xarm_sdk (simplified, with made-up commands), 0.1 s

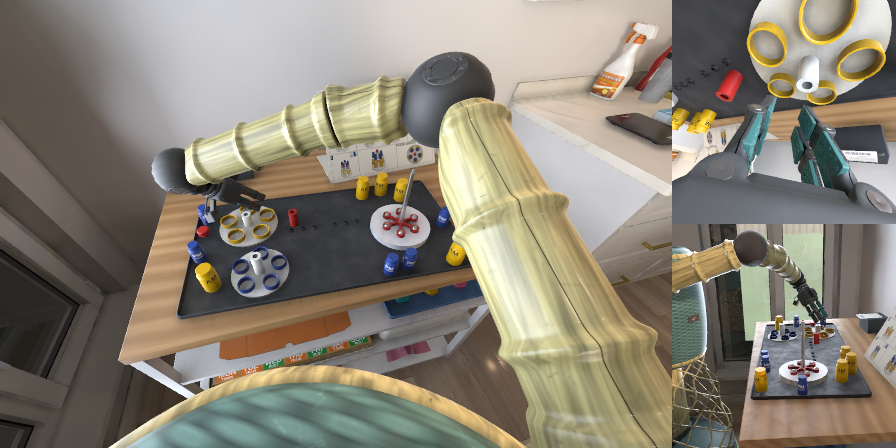R 600 408 899, 62 -14 -77, 23 97 2, 33. Camera 128 24 1372, 67 20 -71, 29 -96 0
arm.set_servo_cartesian([599.5, 408.4, 898.9, 178.8, 39.7, 165.7])
arm.set_gripper_position(247)

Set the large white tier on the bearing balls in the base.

arm.set_servo_cartesian([591.8, 424.8, 893.7, 179.9, 41.3, 170.4])
